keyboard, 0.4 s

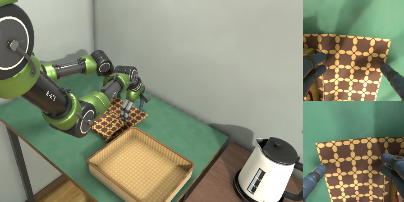R -5 776 953, -2 100 -2, -61 -2 -79, 91, tips 0 -55 145, 12 53 147, -12 53 147. L -116 775 1038, -2 100 -2, 61 2 79, 90, tips 0 54 145, 12 -53 146, -12 -53 147. Base. Camera 806, 6 59 80, 99 -10 0

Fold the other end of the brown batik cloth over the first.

R> f11 w1 L> f11
